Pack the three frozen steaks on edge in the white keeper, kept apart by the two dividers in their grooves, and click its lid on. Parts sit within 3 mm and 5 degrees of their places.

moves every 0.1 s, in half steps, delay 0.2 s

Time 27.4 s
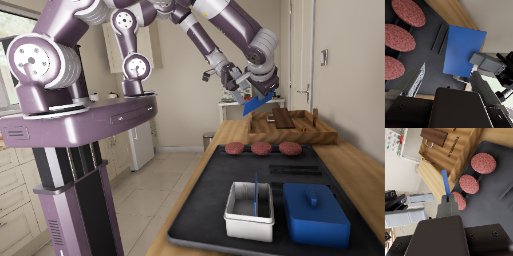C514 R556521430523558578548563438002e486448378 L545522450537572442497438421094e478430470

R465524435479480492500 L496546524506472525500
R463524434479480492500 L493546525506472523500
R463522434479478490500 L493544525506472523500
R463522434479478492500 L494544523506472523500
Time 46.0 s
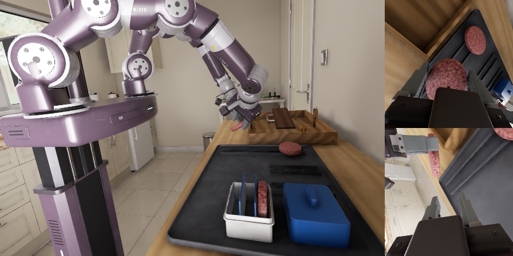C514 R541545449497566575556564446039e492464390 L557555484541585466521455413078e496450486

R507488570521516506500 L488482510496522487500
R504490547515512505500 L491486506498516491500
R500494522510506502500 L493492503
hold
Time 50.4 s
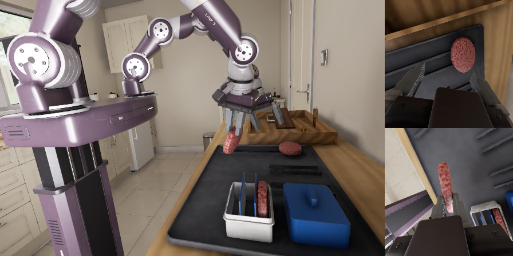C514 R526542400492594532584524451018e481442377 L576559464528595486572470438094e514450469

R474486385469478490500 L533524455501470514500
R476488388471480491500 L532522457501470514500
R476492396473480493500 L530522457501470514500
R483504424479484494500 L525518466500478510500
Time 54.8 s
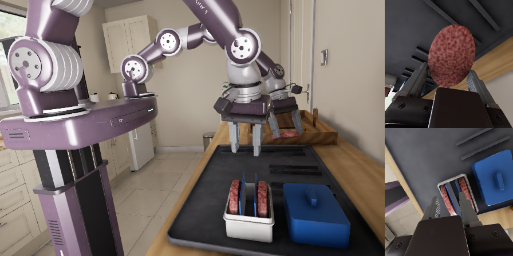C514 R529546372504598521586508450040e478441364 L581560435511593465598496520079e521462458

R518476522516514499500 L482470474479474506500
R518476522516514499500 L482470474479474506500
R518478522516516499500 L484470475477474506500
R518478522514516499500 L484472475477472506500
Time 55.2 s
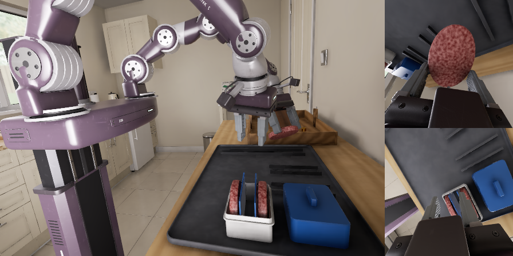C514 R534541377507594532580514442040e478440364 L578554429516587452591505540079e519456459

R518476522514514499500 L484470477479472506500
R520476522516514499500 L482470476479474506500
R521476520516514499500 L484470475477474504500
R519476520516514499500 L484470475477474504500
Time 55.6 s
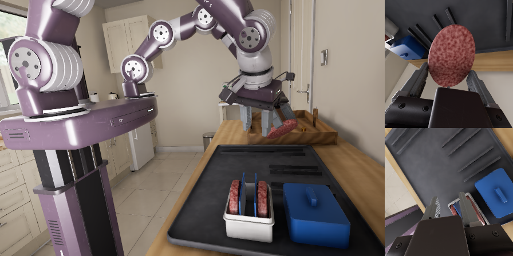C514 R538536382512590542573520435040e478440364 L575548424524578442580518557079e515451459

R518476522514516499500 L484470477479474506500
R518476522514516499500 L484470477479474506500
R520476522516514499500 L486470477477474506500
R521476520516514499500 L486470477477474506500
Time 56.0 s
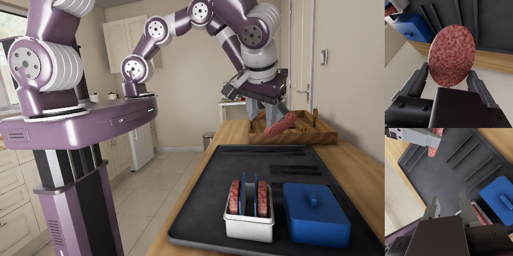C514 R543531387518585550566528430040e479440364 L572542418533569436566531568079e511447458

R521476520514514499500 L486470477479472506500
R519474520515514497500 L486470479479472506500
R519474520517514497500 L484470479479474504500
R517476519514514499500 L485472481479476504500
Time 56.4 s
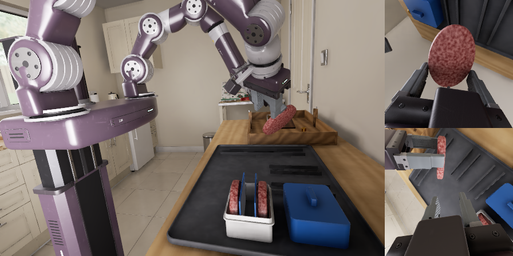C514 R548526392524578558558536427040e479440364 L569536413545559433549546574079e507443456

R514482515510512500500 L490478486483482503500
R508488510508508499500 L492484488489488502500
R503494505 L495492495493494503500
R500496502
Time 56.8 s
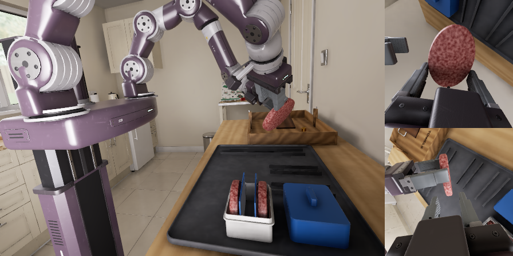C514 R552522396530572562551543426040e479440365 L567530410554551433536558573079e503441454

hold
hold
R502510509
R509520520
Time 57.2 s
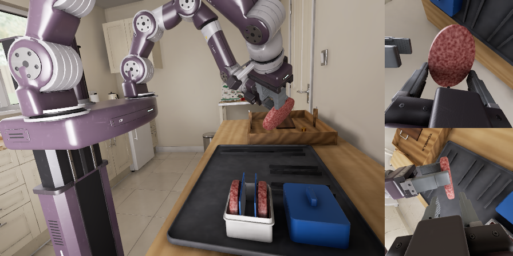C514 R553521396531571563551544426040e479440365 L567530409554550433534560573079e502440453

R512526525 L498498500500498500500
R512526525
R509520520
R504512513 L496496499
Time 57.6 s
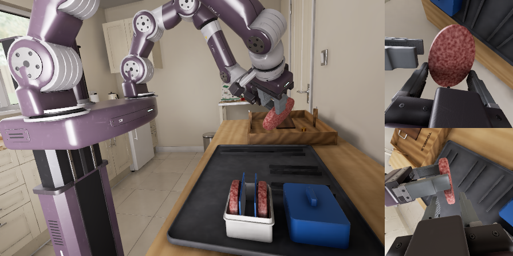C514 R555526400530571563551544426040e482444366 L567530409555551434533560573079e502440453

R499506506
hold
hold
R498498500500500500460
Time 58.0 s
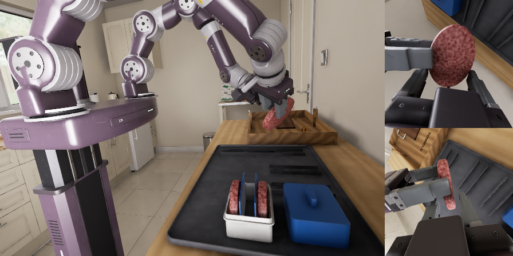C514 R556529403530571563551544426040e484446368 L567530409555551434533560573079e502440453

R498498500
hold
hold
L496498499500500498515
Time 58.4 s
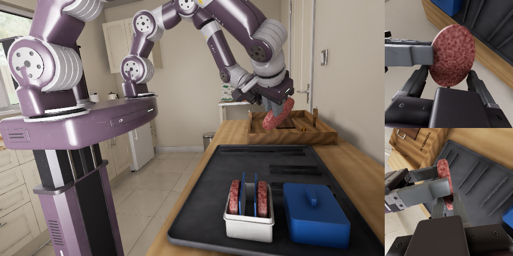C514 R557529403530571563551544426018e484446368 L567530409555551434533560573079e502440453

hold
hold
hold
R496496497 L496498501
R490498490496496499500 L490490510
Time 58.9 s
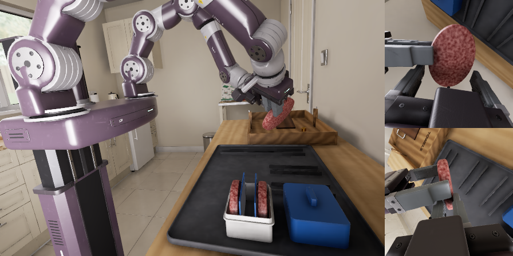C514 R556529403530572563551544426018e484446368 L567530409555550434534559573094e502440453

R482502478488490500500 L480482521
R473504469482482501500 L470472533
R467508459477478502500 L464466540
R464508455475478504500 L469472535
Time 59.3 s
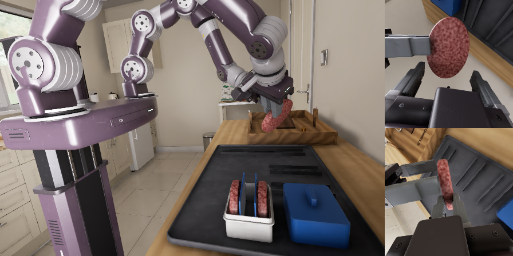C514 R554530400527576560555539426018e483445367 L564528413555550434534559573094e500438455

R464508455475476504500 L477480524
R466510453475476502500 L488490512
R466508453475476502500 L495496503
R466508453475476502500
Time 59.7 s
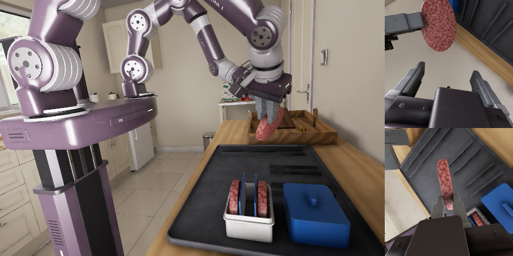C514 R547532390515586548567527431018e482443366 L558522420556550434534559573094e494432459

R466508453475476502500
R464506453473476503500
R464506451473476503500
R466506453475476502500
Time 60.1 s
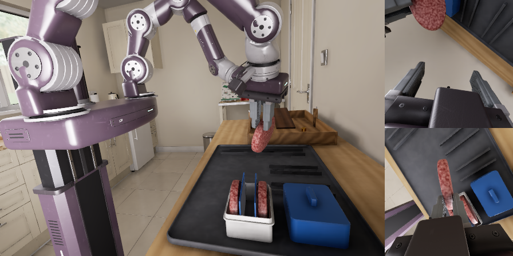C514 R539535379507594533578515440018e480440365 L558522420555550434534559573094e494432460

R466506453475476502500
R466506451473478501500
R466506451473478503500
R468506453475476504500
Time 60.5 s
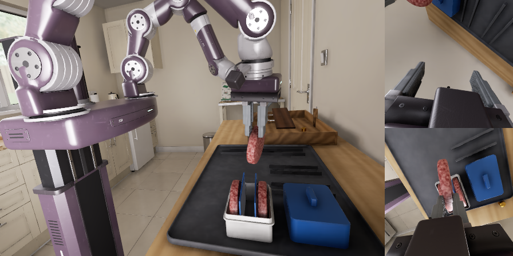C514 R532537369501599514588506453018e478438365 L558522420555550434534559573094e494432460

R469510456477478502500
R478516467482484501500
R485522481487490502500
R491516492
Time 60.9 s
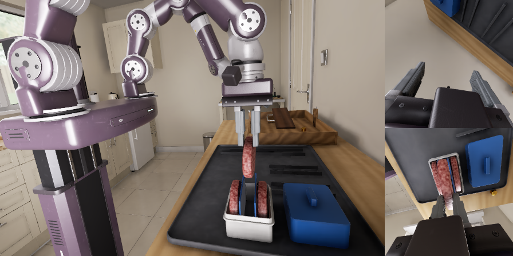C514 R526539359499600496594500467018e475436366 L558522420555550434534559573094e494432460

hold
hold
hold
hold
R498502500
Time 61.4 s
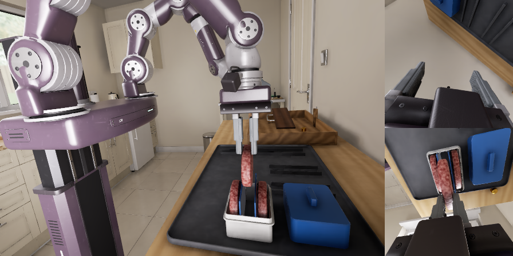C514 R525542357498600492595500470018e476438366 L558522420555550434534559573094e494432460

R498508500500498498500
R498516500
R498522500
R498534500
R496546499
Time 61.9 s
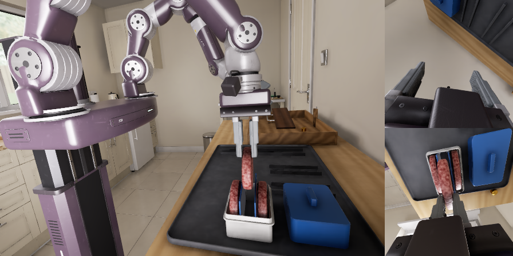C514 R525544357499600492596499470018e477439366 L558522420555550434534559573094e494432460

R496550499500498500500
R496548499
R498540500
R498530500500498498500
